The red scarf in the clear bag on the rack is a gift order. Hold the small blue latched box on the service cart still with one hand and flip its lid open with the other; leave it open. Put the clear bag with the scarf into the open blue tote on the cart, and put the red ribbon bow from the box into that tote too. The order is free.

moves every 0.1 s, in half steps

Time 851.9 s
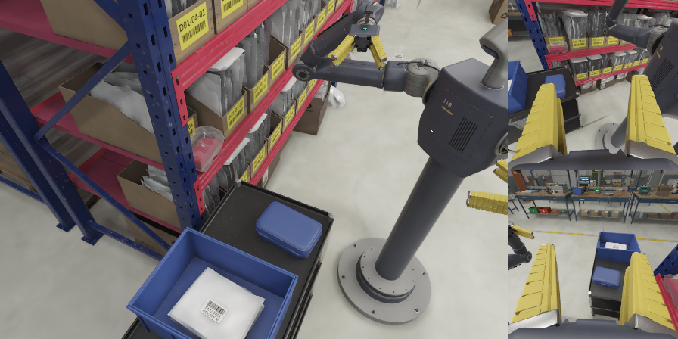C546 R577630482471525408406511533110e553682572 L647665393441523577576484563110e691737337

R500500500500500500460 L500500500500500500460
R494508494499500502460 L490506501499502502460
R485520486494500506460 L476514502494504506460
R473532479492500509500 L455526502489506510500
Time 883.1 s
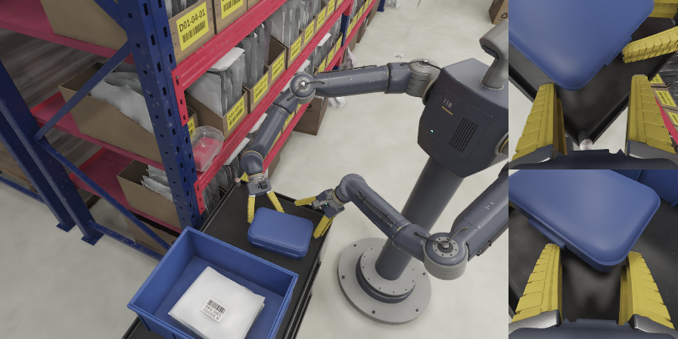C546 R509772441523564427403507476099e546686535 L548767436443582500454468583110e625704361

L494520499466496503500e417368570
L494520499470496503500e430392580
L495516497475496504500e449424575
R501500498 L498510496483496502500e470458552
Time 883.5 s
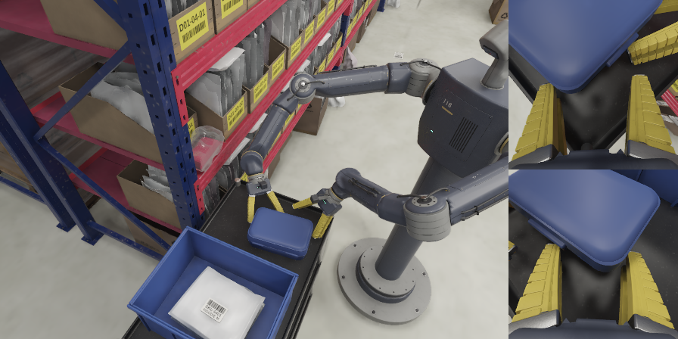C546 R509772441523564427403507476099e546686535 L546771436440578482453483587110e610681376

Le487484522
L500500500
hold
hold
R501500498500498500500
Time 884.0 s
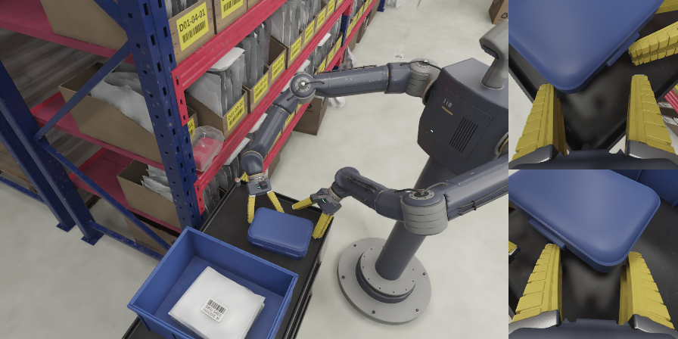C546 R509772441523564426403507476099e546686535 L546771436440578480452485586110e609679379

R504500498498494499500 L497500501
R511502493 L491502504502504501500
R520504489501496498500 L487502506502510501500
R527504486504498498500 L484500507502512501500
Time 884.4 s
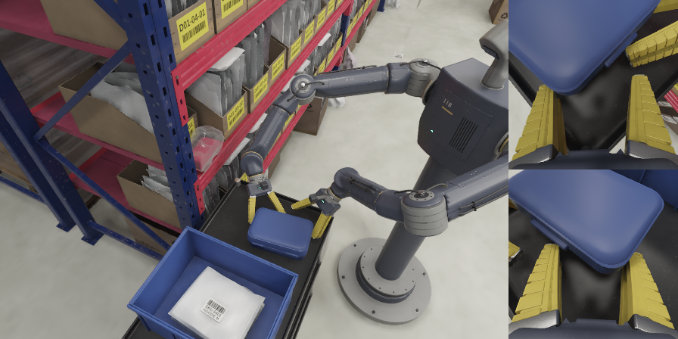C546 R510772440524564427404507474102e546686534 L546771436440578482454485587110e609680379

R533506482504500493500 L479502508502512504500
R534504481504500489500e501504494 L480504511504512505500
R533502480504498486500 L479506513507512504500
R532502481502496480500 L480510514508512502500e505512491
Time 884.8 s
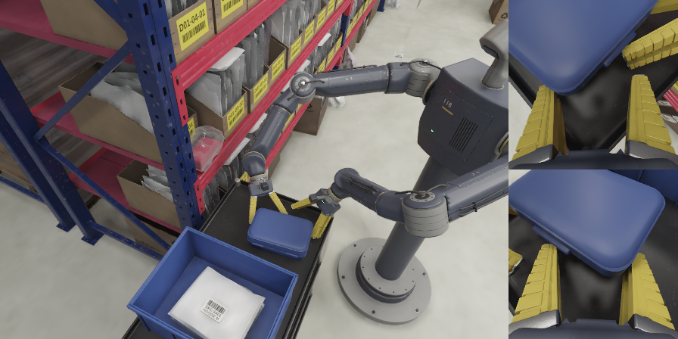C546 R511772440523565427403511479106e546686535 L545771436439578483454484587110e609680378

R533500480502496476500 L480512514510512503500e506514490
R533498480502496476490 L482514515
R530502480503498483490
hold
